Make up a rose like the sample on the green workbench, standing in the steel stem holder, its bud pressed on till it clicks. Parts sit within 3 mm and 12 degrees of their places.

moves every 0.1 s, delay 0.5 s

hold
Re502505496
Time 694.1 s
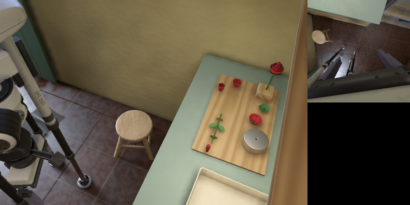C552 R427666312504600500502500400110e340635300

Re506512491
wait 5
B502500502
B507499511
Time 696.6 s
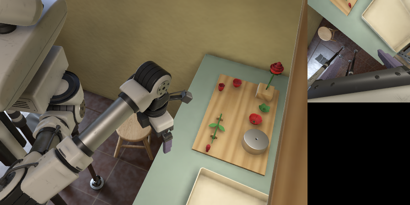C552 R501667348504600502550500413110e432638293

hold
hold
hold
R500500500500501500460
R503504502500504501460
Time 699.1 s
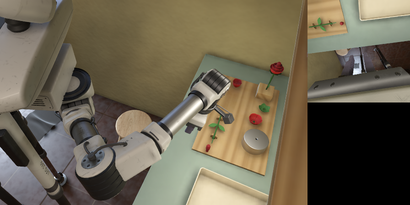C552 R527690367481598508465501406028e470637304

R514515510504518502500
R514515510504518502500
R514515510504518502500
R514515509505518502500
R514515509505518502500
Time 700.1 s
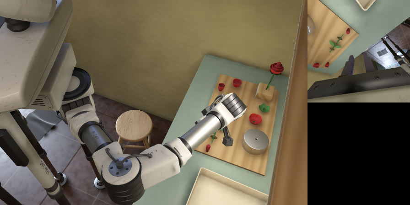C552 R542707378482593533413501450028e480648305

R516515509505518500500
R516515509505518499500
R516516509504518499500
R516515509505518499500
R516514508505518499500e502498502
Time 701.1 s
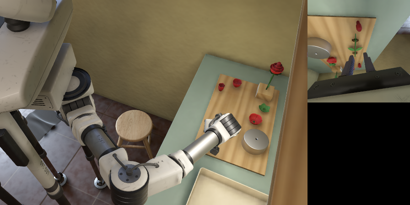C552 R559724389510584553401501517028e482656304

R501501500
R500500500500500500500
hold
hold
hold
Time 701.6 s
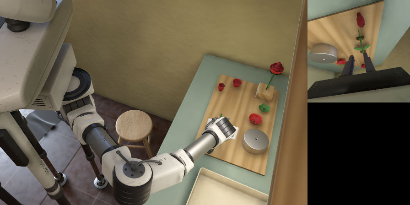C552 R565729392523581554408500539028e484655306

R499507507500500500490
R498515514
R498520517500499500500
R498522516
R498520512500499500500
R499518506
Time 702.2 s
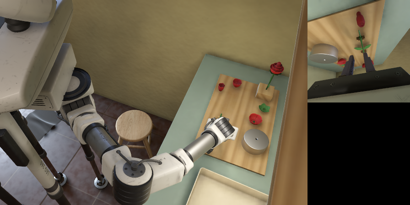C552 R565730392524581554408500540028e484654306

R500515502
R500512501
R500507500
hold
R500500500
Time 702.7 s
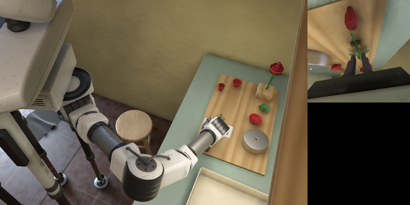C552 R564740400523581554408500539018e490657310

R500500500500500500482
hold
hold
hold
hold
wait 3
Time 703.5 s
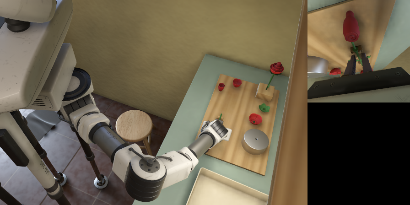C552 R564745400523581554408500539018e492660311

R501488499
R503477499
R505476498496496497500
R507482497492492494500e502487505
R507488496490490493500
R507490496489489493500
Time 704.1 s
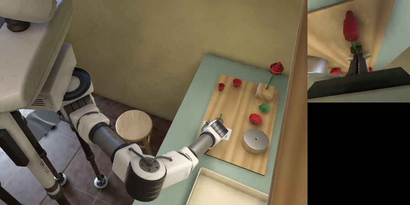C552 R564744400523581554408500539005e492660311

R507491496488488492500
R508492496488488492500
R509492496488488492500
R510491496488488491500
R510491495488488491500e504491508
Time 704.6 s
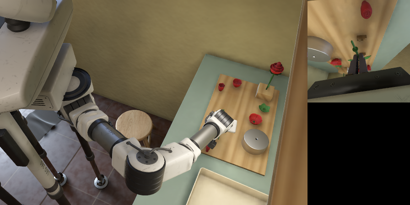C552 R567734398524585547404512526005e491653312

R510492495488488492500e504501504
R511492495488488492500e504501504
R512492495488488492500e504501504
R511491495488489492500e503503502
R511492496488489491500e503500503
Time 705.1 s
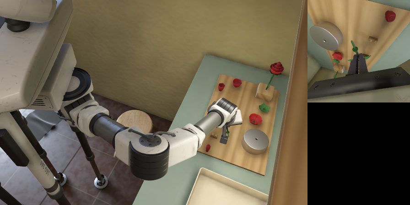C552 R572729396528590533405530499005e494645318

R511493496488488491500e503497504
R511492496488488492500e502502501
R511492495488488492500e502503501
R511492495488488492500e501497503
R511492496488488492500e501502500
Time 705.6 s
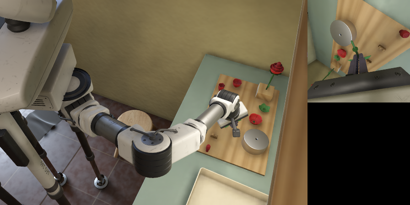C552 R578725393536591520414540470005e496645320

R510492496488488492500e501504499
R511492496489488491500e501500501
R511492496488488491500e500495502
R511492496488488492500e500502499
R511491497488488492500e501507498
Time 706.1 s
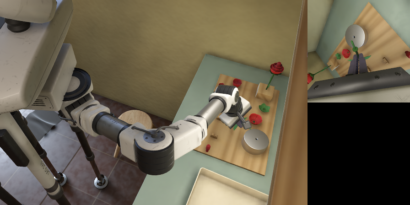C552 R584720390547588509431543442005e498645321

R511491496488489492500
R511491496489488491500
R511491497489488491500e498498499
R511492497488488492500e499507496
R511492497488488492500e499507496
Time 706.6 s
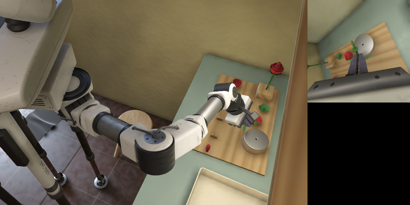C552 R590716388559581502453536419005e498646321

R512492496488488491500
R510493497489489491500
R509495498489489492500
R507497498490490494500
R505499499493492495500
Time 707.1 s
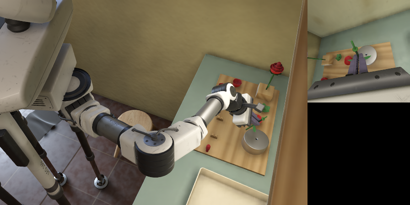C552 R596711387570571500478521405005e498647321

R504504499496495496500
R503508499498498498500
R502506499
R501502500
hold
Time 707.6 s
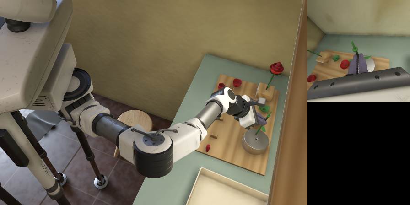C552 R601709385579561502500503400005e497646320

hold
hold
R500501500
R500502499
R500504499
R500505499
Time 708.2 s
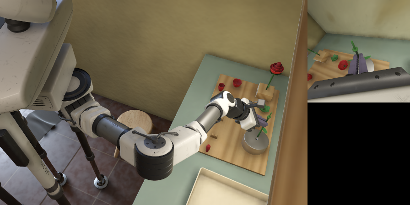C552 R602711385581559503503500400005e497649319

R500504500499500501500
R500504500
R500504500
R500505500
R500506500
R500506500
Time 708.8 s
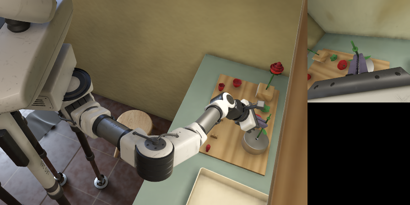C552 R602713385581559503503500400005e497650319

R500505500e501502500
R500505500e501500501
R500505500
R500505500
R500505500
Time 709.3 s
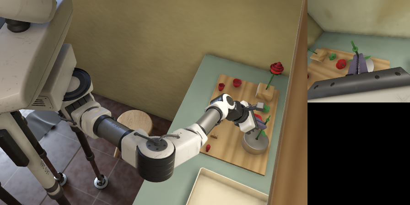C552 R602715385580559502503500400005e498651319

R500505500
R500505500
R500505500
R500505500
R500505500
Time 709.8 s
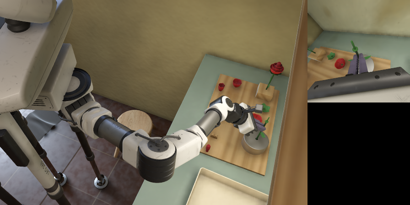C552 R602718385580559502503499400005e499652320

R500505500
R500505500
R500505500
R500504500
R500504500
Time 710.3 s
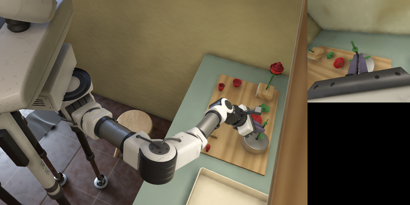C552 R602721385580559502503500400005e499655319

R500504500
R500500500
hold
hold
hold
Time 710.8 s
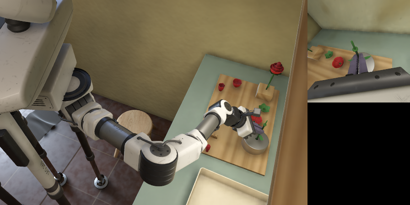C552 R602723385581559502503499400005e500657319

hold
hold
R500500499500500500521
hold
hold
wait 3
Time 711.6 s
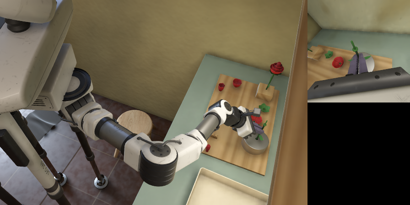C552 R602723385580559502503499400005e500657319

hold
hold
hold
hold
hold
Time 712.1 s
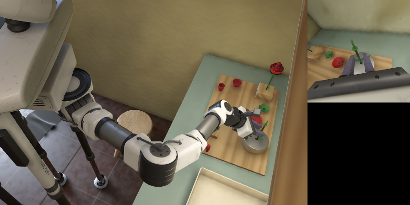C552 R602723384580559502503499400026e500657319

R490497502500500500540
R480495505500499500540
R478494514500497501540
R483495525500495501540e503492506
R493499539500492502535e512494515
R503503547499490503500e520498524
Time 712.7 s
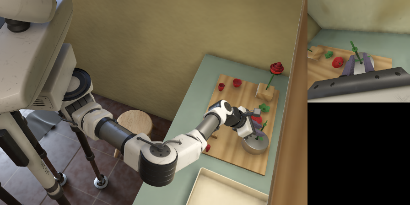C552 R602723384580559502503499400026e500657319

R516507548499489504500e524502530
R527510544499489504500e525506533
R535512538500490503500e524508535
R539513532500491502500e523509537
R540515529499492502500e521513538
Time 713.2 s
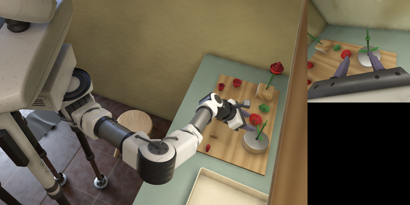C552 R594721395579561509511499401064e500654320

R539516527499492502500e519515539
R534517525500492502500e516514538
R528516522500492502500e512516533
R519514517500493501500
R511512511500495501500
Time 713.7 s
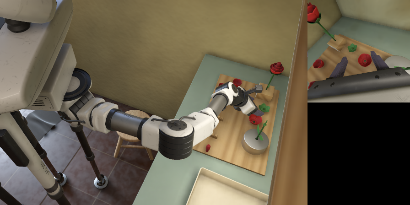C552 R609726418572566522530499405070e513657339

R505507505500497501500
hold
hold
hold
hold
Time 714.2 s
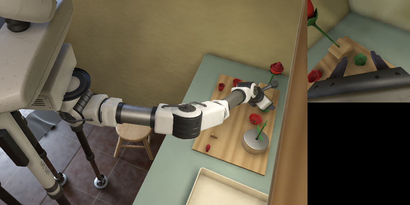C552 R625735431565569532544500410070e521666358

R501508499
R501515498
R501519499
R501518499
R500515499
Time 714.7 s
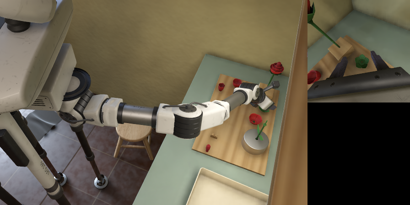C552 R627737432564569533546500411070e522668359

R500511500
hold
R500502500
hold
R500500500500500500476
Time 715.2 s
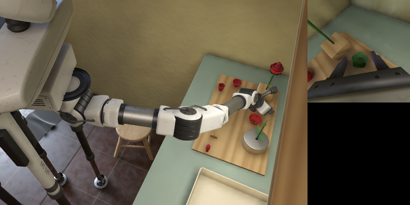C552 R627745432564569533546500411070e522673360

hold
hold
hold
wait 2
R500500500500500500494
hold
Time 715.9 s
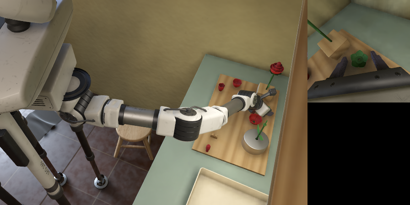C552 R627747432564569534546500411065e522674361

hold
R500488498
R498475495500501500500
R494464487500504500500
R490458479500507500500
R486457473500508500500e488461474
R484459469500509500500e485461474
R484460466500509501500e483464475
